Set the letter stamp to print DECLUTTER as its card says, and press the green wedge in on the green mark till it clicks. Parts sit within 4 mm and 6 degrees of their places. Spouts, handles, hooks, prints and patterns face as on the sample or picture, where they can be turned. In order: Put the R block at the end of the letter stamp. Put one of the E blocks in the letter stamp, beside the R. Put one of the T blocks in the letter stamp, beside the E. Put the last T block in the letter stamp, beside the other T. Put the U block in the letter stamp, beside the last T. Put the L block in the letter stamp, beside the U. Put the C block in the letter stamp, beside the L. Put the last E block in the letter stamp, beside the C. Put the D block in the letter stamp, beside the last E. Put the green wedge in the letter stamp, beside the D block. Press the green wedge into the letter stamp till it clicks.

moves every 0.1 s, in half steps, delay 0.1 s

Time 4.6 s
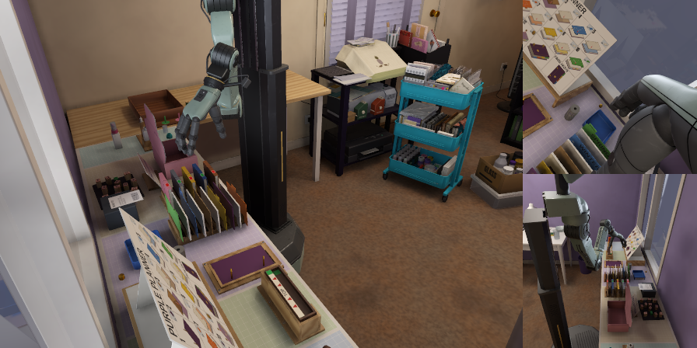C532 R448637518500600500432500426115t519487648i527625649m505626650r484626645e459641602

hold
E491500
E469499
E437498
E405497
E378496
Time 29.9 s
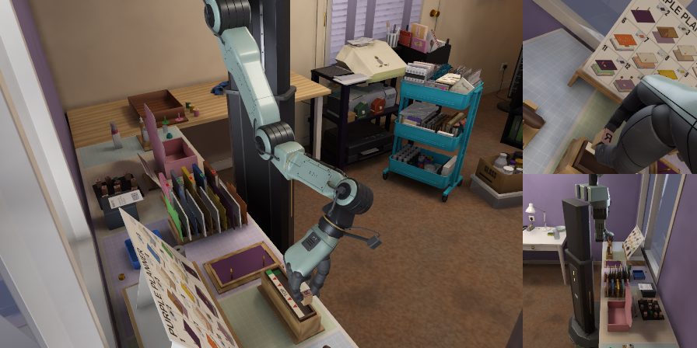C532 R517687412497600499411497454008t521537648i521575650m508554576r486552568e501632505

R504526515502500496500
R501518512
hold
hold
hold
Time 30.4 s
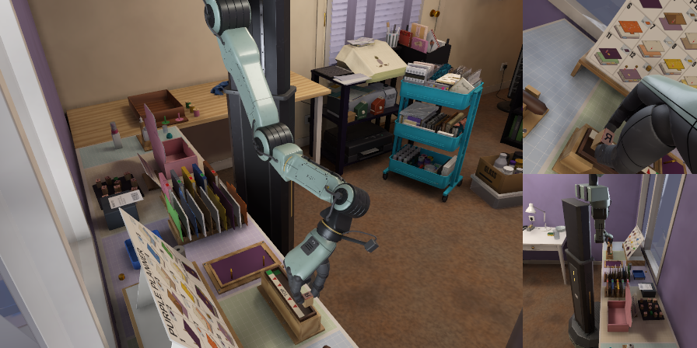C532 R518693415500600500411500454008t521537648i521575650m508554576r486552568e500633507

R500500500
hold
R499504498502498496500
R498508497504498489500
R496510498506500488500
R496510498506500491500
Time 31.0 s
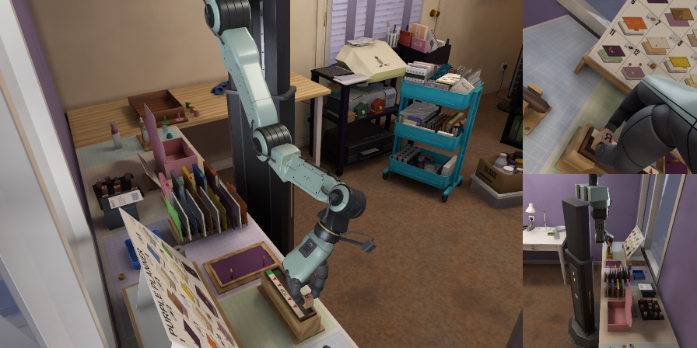C532 R518694414505600503412505454008t521537648i521575650m508554576r486552568e499633506

R496510498506500491500
R497512500504500489500t501514496
R497512500504500492500
R497510500504500495500
R497508500
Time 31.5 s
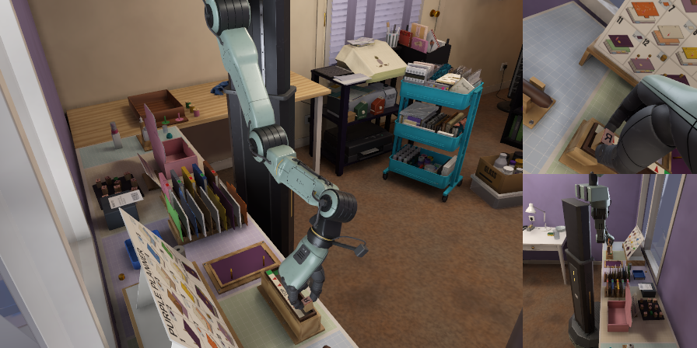C532 R517697414513599507412514454008t520537648i521575650m508554576r486552568e496633505

R499508498
R499506498
R497502500
R496500498
R496500498
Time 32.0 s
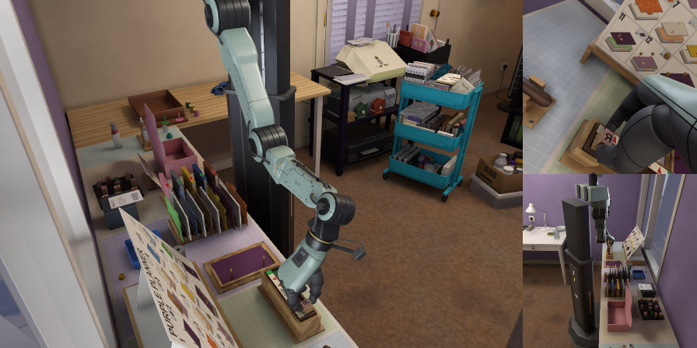C532 R517699414513599508412515454008t520537648i521575650m508554576r486552568e496633505

R500502500498500504500
R502504503494500509500
R505506504492500513500
R507508502491500514500
R507508500492500513500
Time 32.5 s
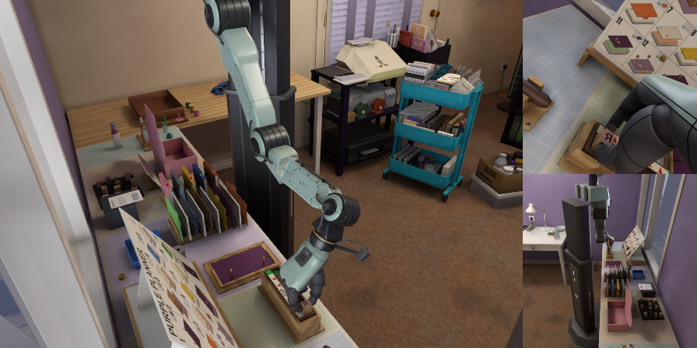C532 R517700414506600503412507454008t520537648i521575650m508554576r486552568e497633506

R507508500494500509500
R504506499496500505500
R503504500
R500502500
hold
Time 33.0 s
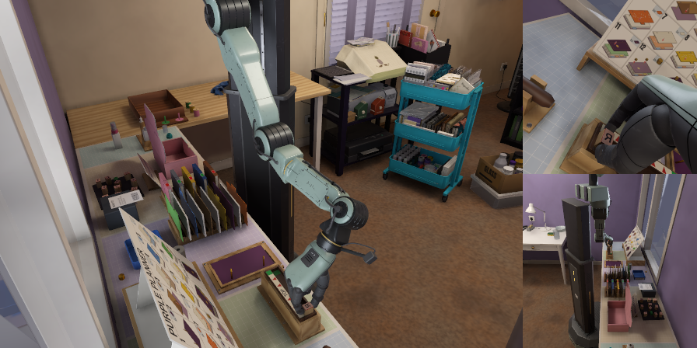C532 R518701414500600500411500454008t520537648i521575650m508554576r486552568e500632506

hold
R500500500t501510497i502490497
R500498500t500502499i500498499
Rt500499500i500501500
hold
Rt500499500
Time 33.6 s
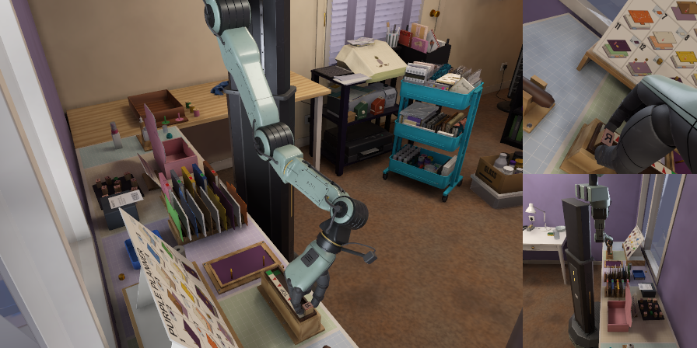C532 R518701414500600500411500454010t520536648i521577650m508554576r486552568e500632506

Ri500501500
R500498500t500497500i499504500
R500496500t500495500i499506500m500498504r500498504
R500488500t500496500i499504500m500497505r501497508
R498480501m500499509r501497508
R496470501r500499506
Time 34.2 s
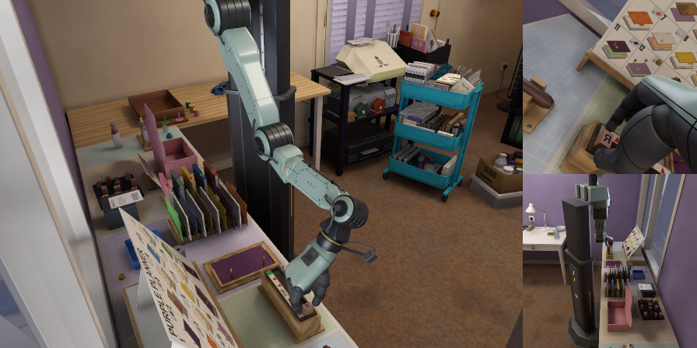C532 R518700414500600500411500454017t520531648i520582650m508552579r486550572e500633506

R491462504500502503500m500500505r500500504
R474466515498510507500m500500503r500500503
R453474528497518510500m500500503
R428478544495526516500
R412476556493530520500m500501502
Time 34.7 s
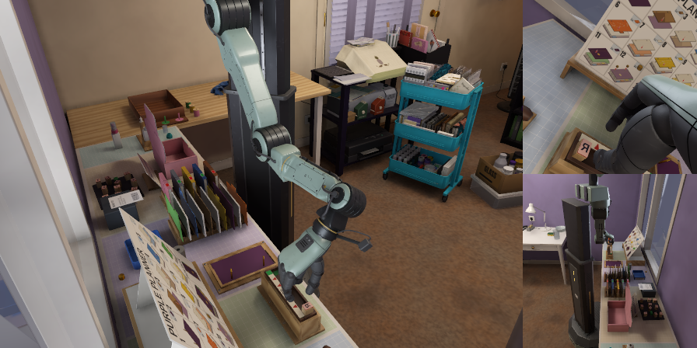C532 R512691417496600498408495460017t520531648i520582650m508551587r487549579e498635509

R404478565493526520500
R399478569494522522500
R398480570499512521500
R396482569504500522500
R394484568509492518500
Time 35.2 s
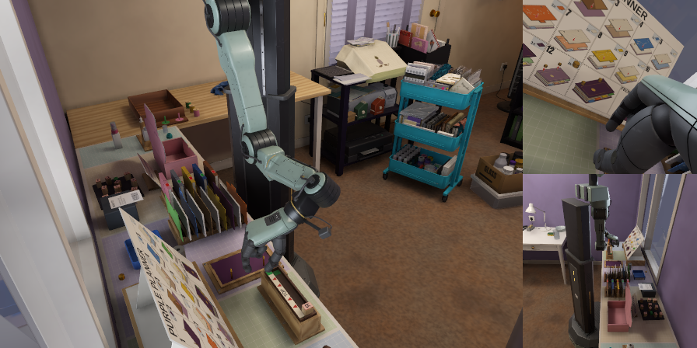C532 R482684436475597495405475480018t520531648i520582650m508552589r487549579e485647528

R392484567512490516500
R391482565508496511500
R391484565505504504500
R391488568498518494500
R390490571490532487500
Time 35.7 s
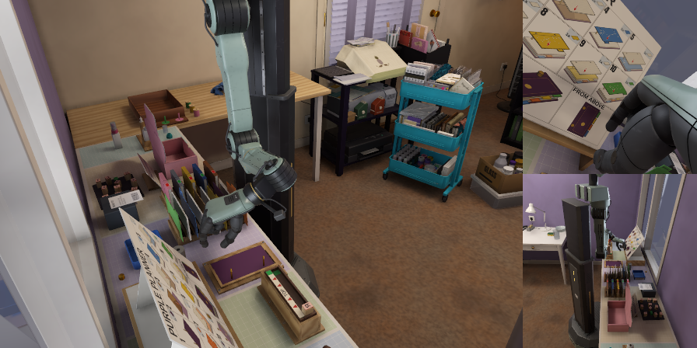C532 R455680453468595501408469474018t520531648i520582650m508552589r487549579e474652544

R390492571489540486500
R392496572490544487500
R393498574497542492500
R396500574506538498500
R398502575512534503500
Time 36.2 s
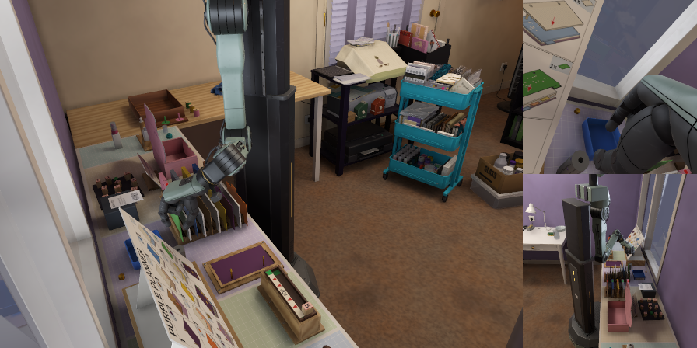C532 R426678473481598502402481510018t520531648i520582650m508552589r487549579e469654555

R400504573514534509500
R402508576512540516500
R404510582506546521500
R407512586495550526500
R410514586487550532500
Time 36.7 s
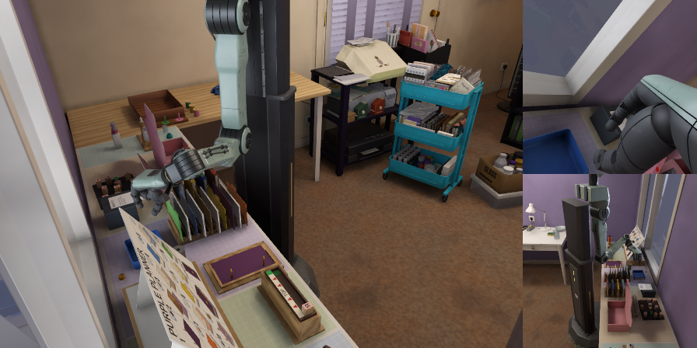C532 R399679495477596518414471543018t520531648i520582650m508552589r487549579e467654555

R411516588483542533500
R412516589480534530500
R415516590480526523500
R418516590478520517500
R425516587477516513500
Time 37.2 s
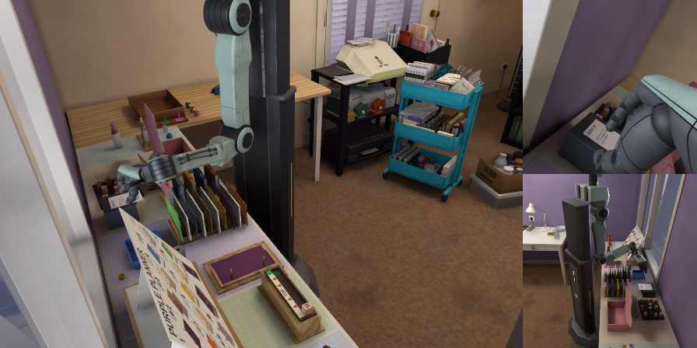C532 R371684521459591512446465577018t520531648i520582650m508552589r487549579e469654560

R433516584475514507500
R438516580474516502500
R440516580473518501500
R440518580474520499500
R436522584478520497500
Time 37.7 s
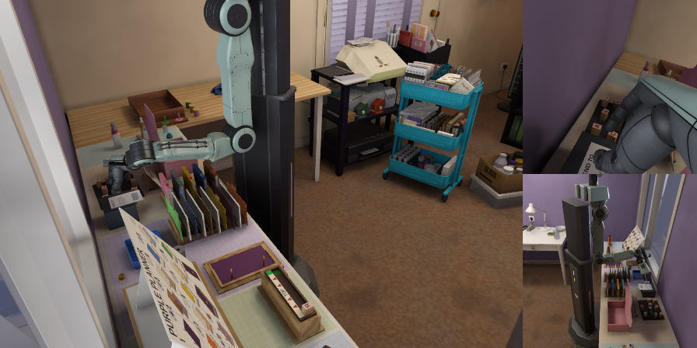C532 R355688541458591497458483589018t520531648i520582650m508552589r487549579e469654560

R431526588478518494500
R426532591486514491500
R426540594495510486500
R434544585502508483500
R447542573506504485500
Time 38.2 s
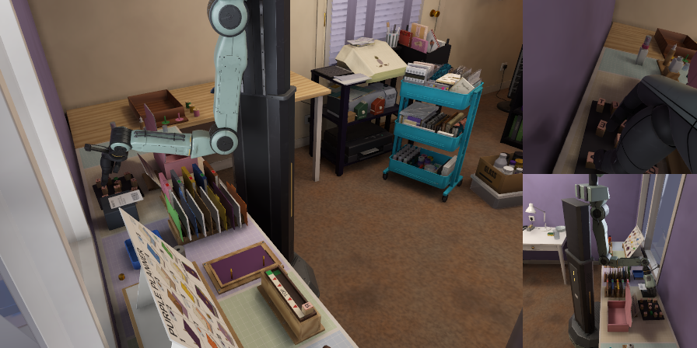C532 R337696565464593488471501596018t520531648i520582650m508552589r487549579e454653557

R464538555506502488500
R480532533504502492500
R491528514
R498526504
R500518500
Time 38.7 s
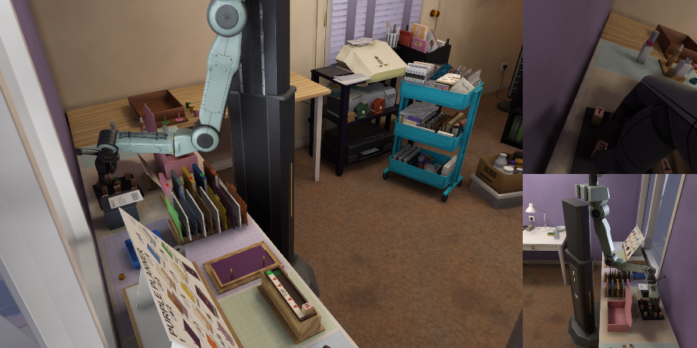C532 R329706578474596492473501596018t520531648i520582650m508552589r487549579e442650558

hold
hold
hold
R500506497
R500514497
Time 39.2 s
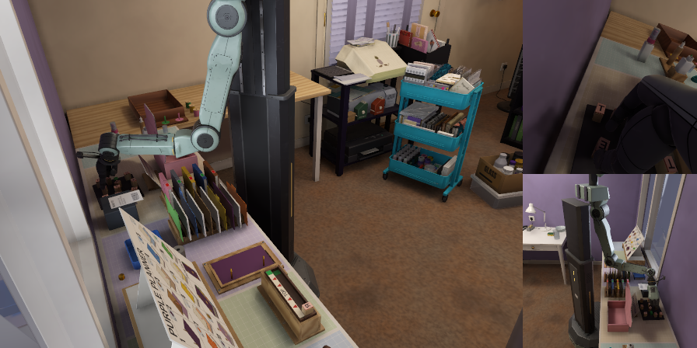C532 R328709578473596492473500596018t520531648i520582650m508552589r487549579e442650558

R500518497
R502518499
R500514500
R500510500
hold
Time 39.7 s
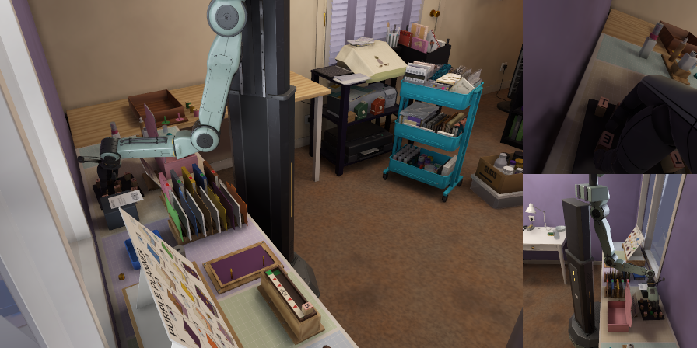C532 R328713578473596492473500596018t520531648i520582650m508552589r487549579e442650558

hold
hold
Rt500502501i501496500
Rt500506500i501492500
Rt500509500i501494500
Rt499505500i500494500
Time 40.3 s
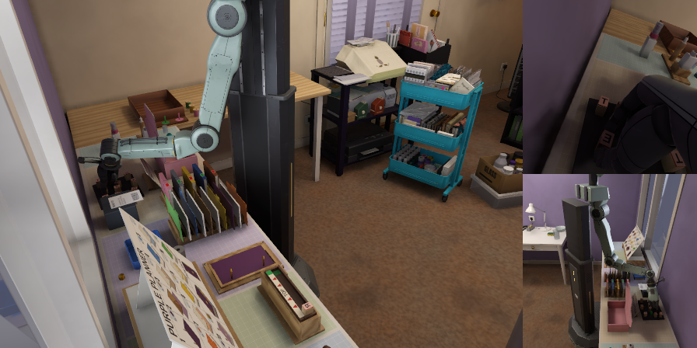C532 R329714578473596492473500596012t520534649i521577650m508552589r487549579e442650558

Rt500499500i500498500
Rt500504498i501492497m500500499r500500499
Rt501512496i502487495m500499496r500500496
Rt502517495i503485495
Ri502486496m500500496r500500496
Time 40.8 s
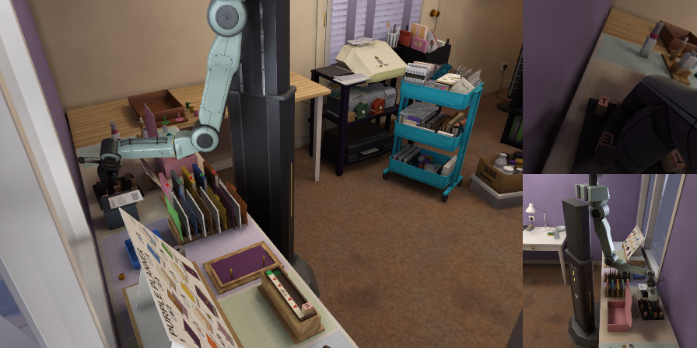C532 R329714578473596492473500596008t519536648i521574649m508552587r487549577e442650558

Rt502515496m500500496r500500497
Rm500500496r500500497
Rm500500496r500501497
hold
R500494500m500500496r500501497
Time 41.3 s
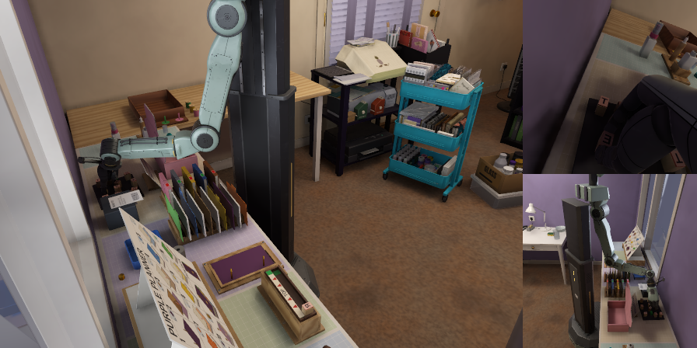C532 R329714578473596492473500596008t519536648i521574650m509552581r487549572e442650558

R500484500
R500468500m500501497r500501497
R500450500
R504444489500498503500
R511450474499494506500
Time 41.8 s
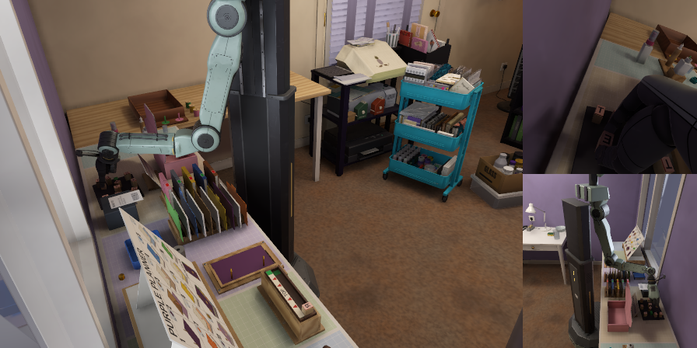C532 R329705577473596492473500596008t519536648i521574650m509553577r487551568e442650558

R523456450497490512500m500501499r500501499
R535456423493484520500
R543452405491480522500
R550450397493480520500
R547450394494482515500
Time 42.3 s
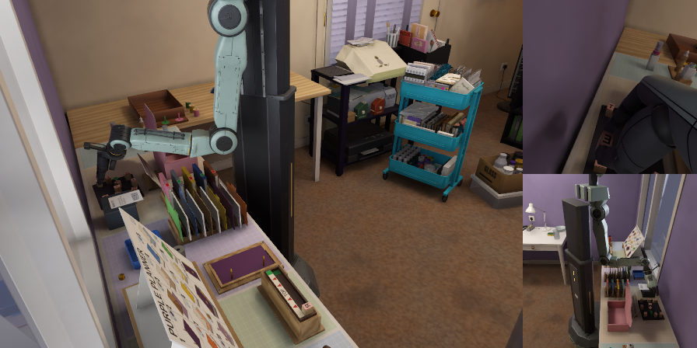C532 R337691558460590484461499592009t519536648i521574650m509554576r487552567e456653558

R545450393496482508500
R542450390500484503500
R540450387502486499500
R539452385501486494500
R539450385501486494500
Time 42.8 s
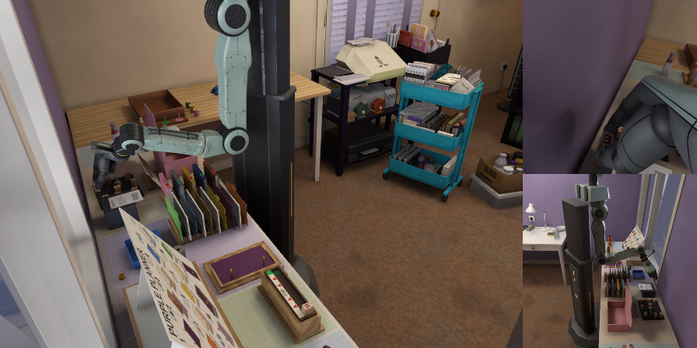C532 R349677528458588478448497586009t519536648i521574650m509554576r487552567e464654558

R541450389501486494500
R542450390498484494500
R543448392495482496500
R543446392493480498500
R545444393493478498500
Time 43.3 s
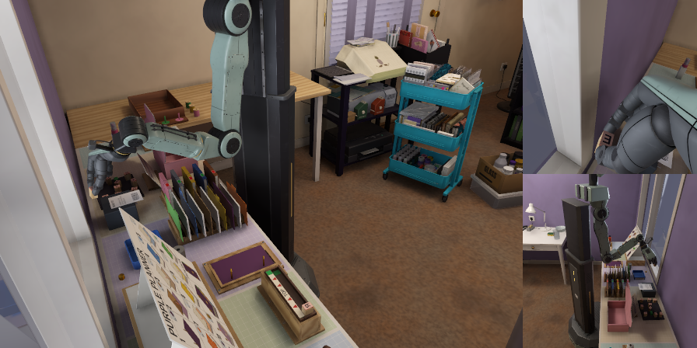C532 R361663498465589472437500578009t519536648i521574650m509554576r487552567e458653549

R545442393492476499500
R544442396493476500500
R547440397493476500500
R551440399492474499500
R554440402490472497500
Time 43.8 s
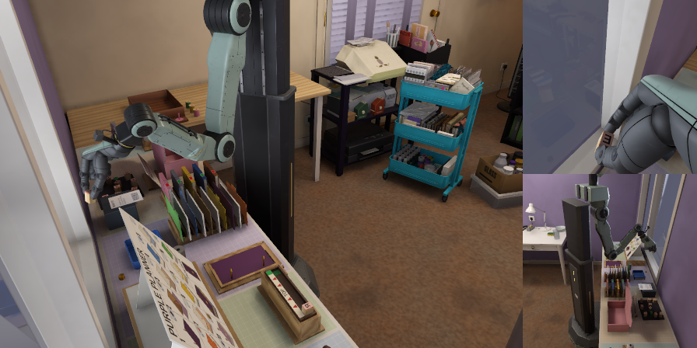C532 R374647469472587459422504562009t519536648i521574650m509554576r487552567e454650536

R556440405492470496500
R561440408491468494500
R568442411490466493500
R577446416491464494500t503515496
R586454422495466496500
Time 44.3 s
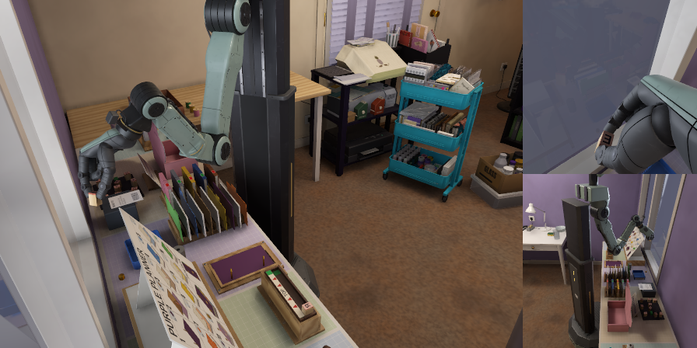C532 R392631444489584447408511537009t519536648i521574650m509554576r487552567e452645521

R596464428497470500500
R606478435501478504500
R615494443506484511500
R619510452508488514500
R621524464511492514500
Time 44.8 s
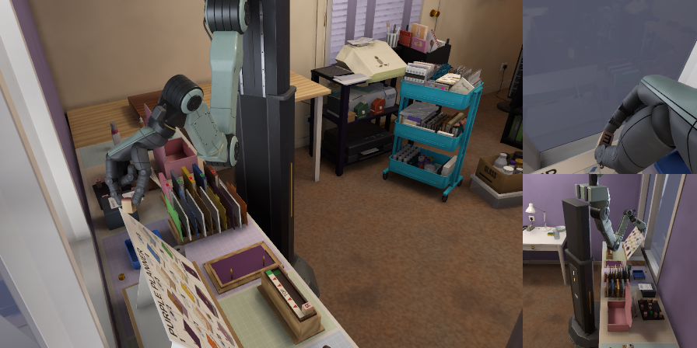C532 R421625426496585447401505516009t520536648i521574650m509554576r487552567e460641511

R619536472511492514500
R617548479511492512500
R612560485513490510500
R607566489514488509500
R603572490512484506500
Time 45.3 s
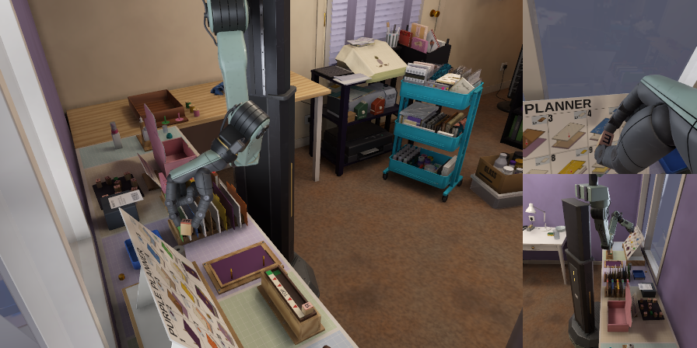C532 R453638420488590457401491508009t520536648i521574650m509554576r487552567e476642513

R600576492511482504500
R598578494512480503500
R597578492511476502500
R597580492510474497500
R597580492508472494500
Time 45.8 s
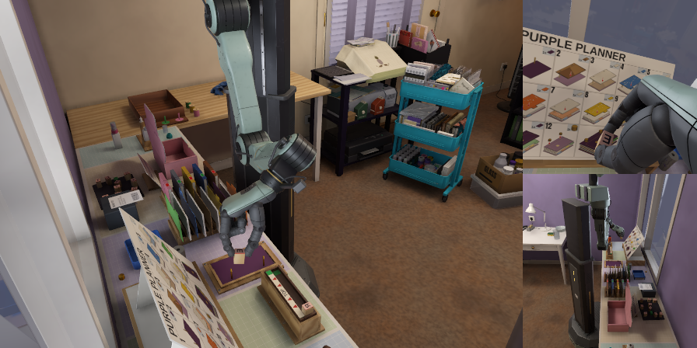C532 R481659418491593465402486488009t520536648i521574650m509554576r487552567e485644519

R595580493508472491500
R594580499509470488500
R588574501508472487500
R576566505506476488500
R562556506504482489500
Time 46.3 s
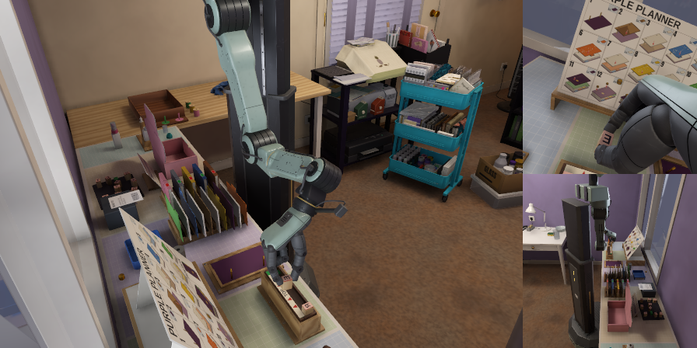C532 R507681417506596473407495462009t520536648i521574650m509554576r487552567e489644522

R542544506504488492500
R522532503502492493500
R507524500
R500516500
hold
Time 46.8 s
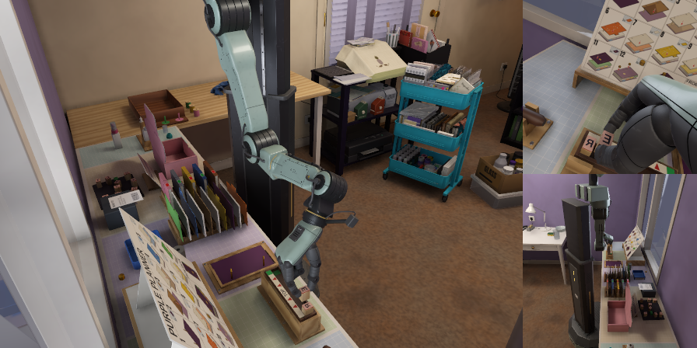C532 R516692419513596476411501455009t520536648i521574650m509554576r487552567e490645524

R499502498
R499500498
hold
hold
hold
R499504498502500496500
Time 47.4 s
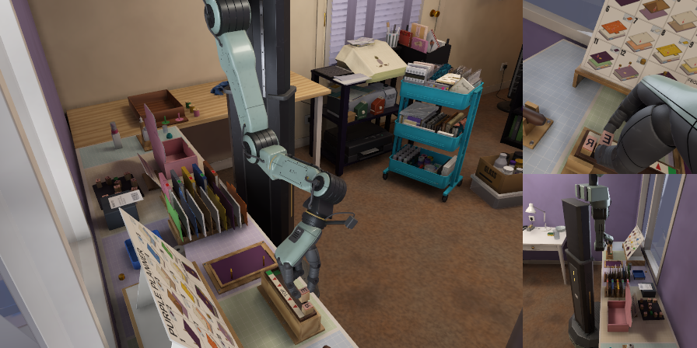C532 R515692419514596476411501455009t520536648i521574650m509554576r487552567e490645524

R497508500504498492500
R496510498506498491500
R496512498506498491500
R496510498506500491500
R496510498504500492500
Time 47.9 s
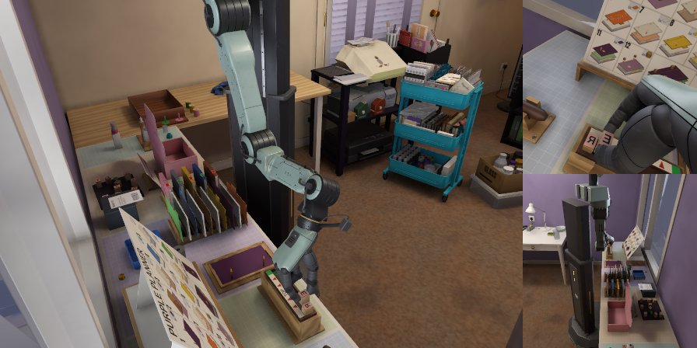C532 R515695418521596480412510454009t520536648i521574650m509554576r487552567e488645523

R497510500504500492500
R497512500504500495500
R497510500502500496500
R500508500
R499504498
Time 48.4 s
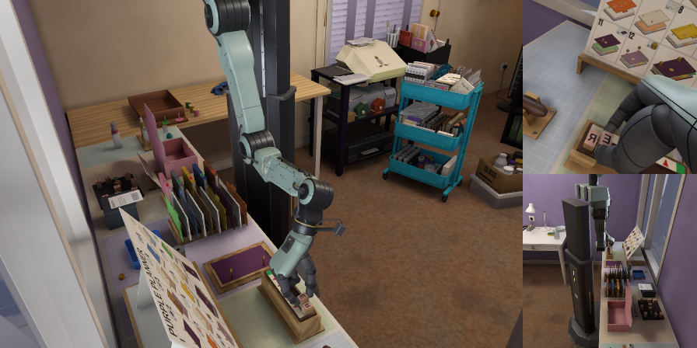C532 R515697418526595483412516454009t520536648i521574650m509554576r487552567e487645523

R497502500t501515496
R496500498
R496500498
R500502500498500504500
R502504503496500511500
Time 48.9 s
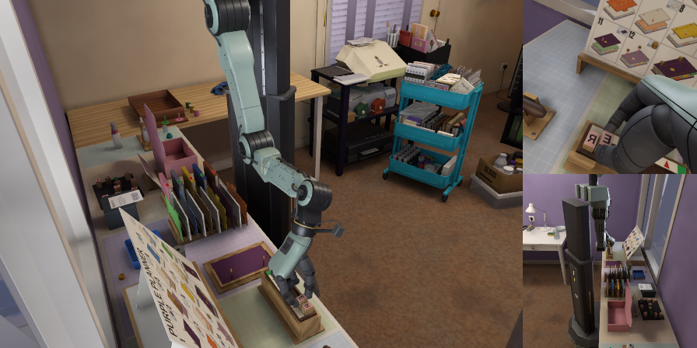C532 R514698418526595483412516454009t520536648i521574650m509554576r487552567e487645523

R505506504494500515500
R507508502491500514500
R508510501492500513500
R507510500494500509500
R506506498496500505500
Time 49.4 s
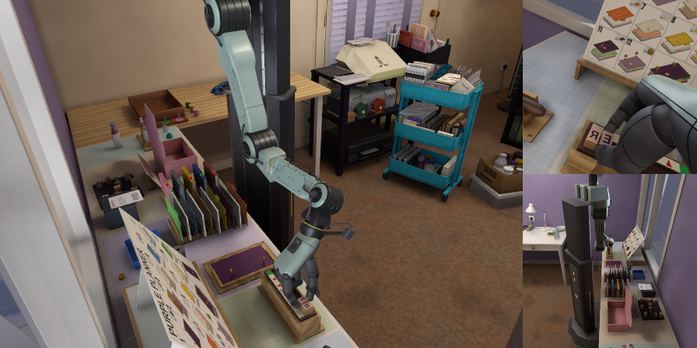C532 R515700418514596477411502454009t520536648i521574650m509554576r487552567e489645524

R502502499
R500502500
hold
hold
R500500500t501510497i502491497
R500498500t500502499i500498499
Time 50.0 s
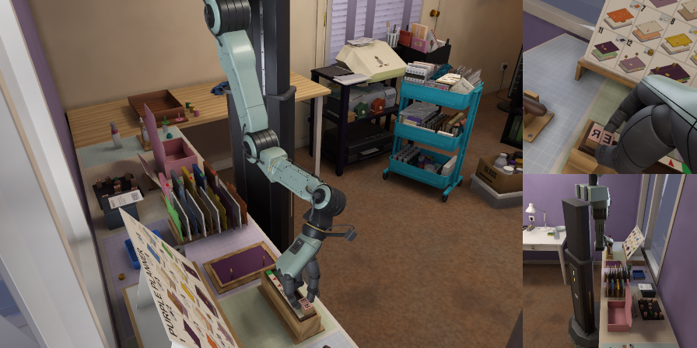C532 R515701418513596476411500454009t520536648i521574650m509554576r487552567e490645524

Rt500499500i500501500
hold
Rt500499500
Rt500499500i500501500
R500498500t500496500i499503500
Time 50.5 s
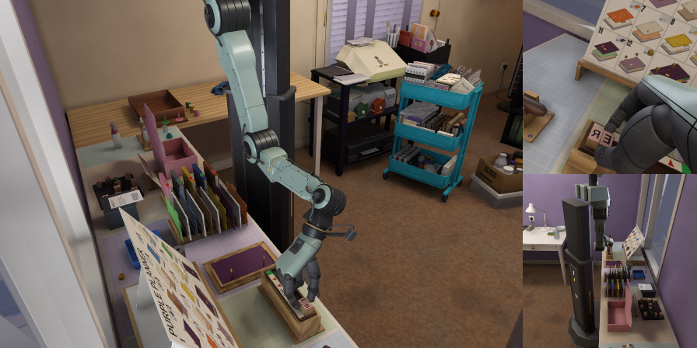C532 R515701418513596476411500454012t520534648i521576650m509554576r487552567e490645524

R500494500i499504500
R500486500i499504500m500499503r500499503
R500478500m500498508r500498506
R498470501i500502500m500498509r500499506
R491466504501502502500m499500507r500499507
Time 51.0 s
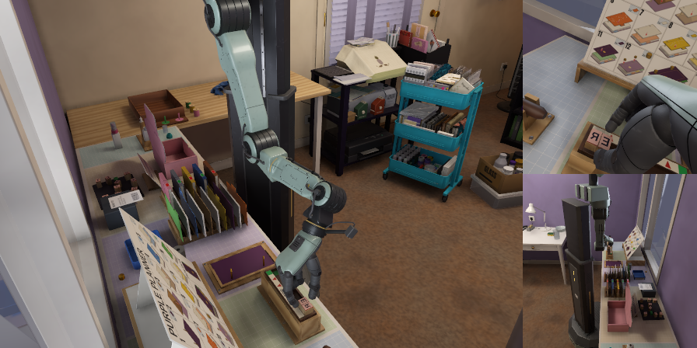C532 R516698418513596476411500454017t520531648i520581650m509553579r487550570e490645524

R472474513503508508500m499501506r500499506
R454484525505514514500m500500503r500499505
R433488541509520518500m500500503r500499503
R415490554513524523500
R406492561512524526500
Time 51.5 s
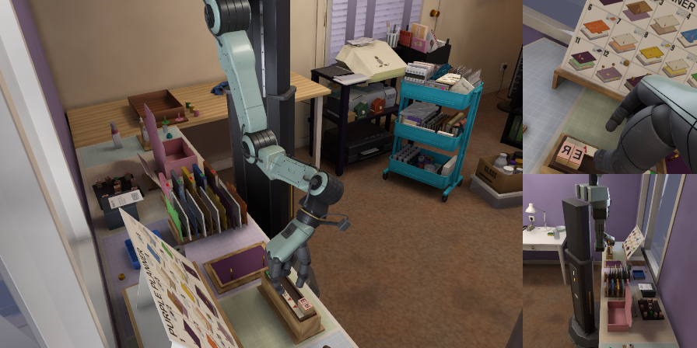C532 R505691423502598479407494463017t520531648i520582650m508552588r487549579e488646525

R401492565513520528500
R398494567515514529500
R397494566516508528500
R394496565517502525500
R392496567514500522500
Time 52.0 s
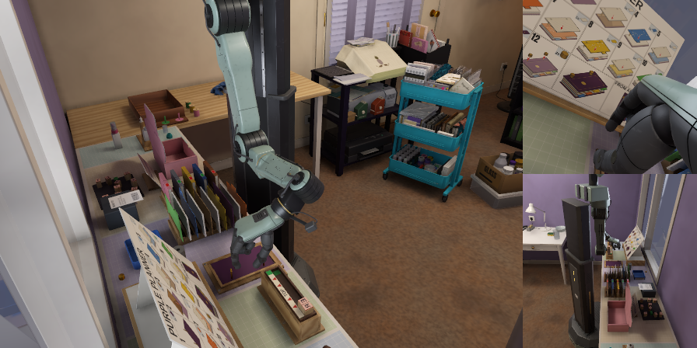C532 R477689442476597493407475475018t520531648i520582650m508552589r487548579e481650535

R393498564512502519500
R391498565508504517500
R391500565500512510500
R392502567492520506500
R391502568488526504500
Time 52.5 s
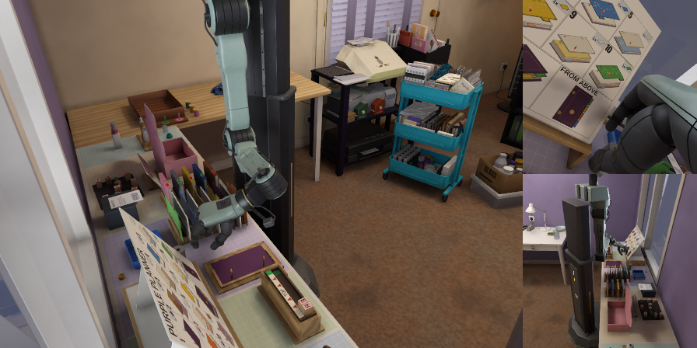C532 R447688460462593502410464477018t520531648i520582650m508552589r487548579e471653553

R391502568484530502500
R391504568482532499500
R391506568480532497500
R397504566482528496500
R403504564483526498500
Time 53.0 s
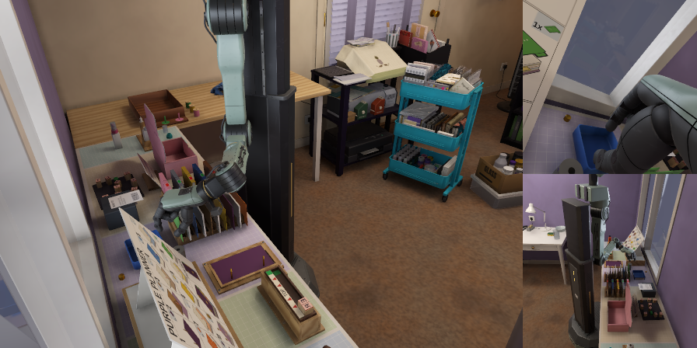C532 R417689478464593498407464507018t520531648i520582650m508552589r487548579e469653567

R407504560486524498500
R410504560486522498500
R413502564487522500500
R417502566488520501500
R418502567490520500500
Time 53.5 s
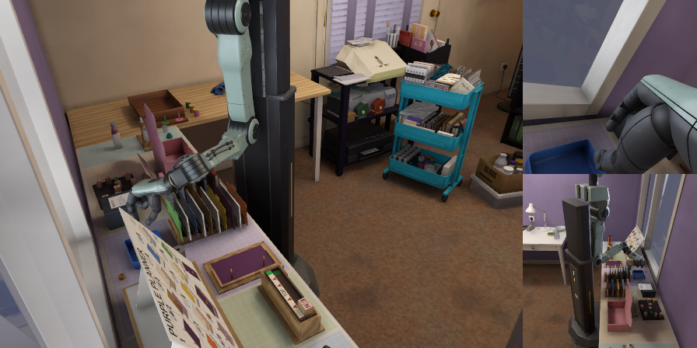C532 R391690496467594493410471532018t520531648i520582650m508552589r487548579e474653572

R417502573490520503500
R418502577491520504500
R418502584490520507500
R419500589490520510500
R424500595489522508500
